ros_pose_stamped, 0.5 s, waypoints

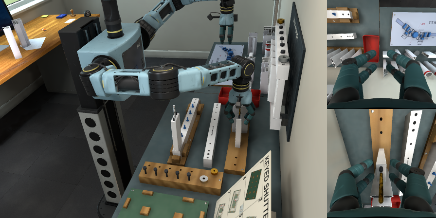R 555 -67 143, 0 0 -100, -100 -1 0, 36, tips 19 -26 131, 19 26 131, -19 25 131, -19 -25 131. L 448 366 289, 0 0 -100, -1 100 0, 22, tips 19 19 131, 19 -19 131, -19 -19 131, -19 19 131. Base. Camera 616 -1013 834, -30 77 -56, 95 30 -10
right_pose: {position: {x: 0.5547, y: -0.0670, z: 0.1433}, orientation: {x: -0.710, y: 0.704, z: -0.001, w: 0.001}}
right_gripper: {position: 0.0358}
right_thumb: {thumb_x: 0.0189, thumb_y: -0.0264, thumb_z: 0.1308}
right_index: {index_x: 0.0186, index_y: 0.0256, index_z: 0.1311}
right_middle: {middle_x: -0.0186, middle_y: 0.0253, middle_z: 0.1307}
right_ring: {ring_x: -0.0186, ring_y: -0.0253, ring_z: 0.1305}
left_pose: {position: {x: 0.4477, y: 0.3660, z: 0.2894}, orientation: {x: -0.004, y: 1.000, z: 0.000, w: 0.000}}
left_gripper: {position: 0.0216}
left_thumb: {thumb_x: 0.0186, thumb_y: 0.0190, thumb_z: 0.1309}
left_index: {index_x: 0.0186, index_y: -0.0188, index_z: 0.1311}
left_middle: {middle_x: -0.0186, middle_y: -0.0191, middle_z: 0.1311}
left_ring: {ring_x: -0.0186, ring_y: 0.0189, ring_z: 0.1311}
base: {forward: 0.0000, left: 0.0000, turn_left: 0.000}

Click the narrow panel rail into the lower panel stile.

right_pose: {position: {x: 0.5549, y: -0.0679, z: 0.1431}, orientation: {x: -0.710, y: 0.704, z: -0.001, w: 0.001}}
right_thumb: {thumb_x: 0.0188, thumb_y: -0.0261, thumb_z: 0.1304}
right_index: {index_x: 0.0186, index_y: 0.0255, index_z: 0.1312}
right_middle: {middle_x: -0.0186, middle_y: 0.0256, middle_z: 0.1308}
right_ring: {ring_x: -0.0186, ring_y: -0.0256, ring_z: 0.1306}
left_pose: {position: {x: 0.4478, y: 0.3660, z: 0.2893}, orientation: {x: -0.004, y: 1.000, z: 0.000, w: 0.000}}
left_gripper: {position: 0.0223}
left_thumb: {thumb_x: 0.0186, thumb_y: 0.0192, thumb_z: 0.1310}
left_index: {index_x: 0.0186, index_y: -0.0195, index_z: 0.1312}
left_middle: {middle_x: -0.0186, middle_y: -0.0194, middle_z: 0.1312}
left_ring: {ring_x: -0.0186, ring_y: 0.0194, ring_z: 0.1311}
base: {forward: 0.0000, left: 0.0001, turn_left: 0.000}
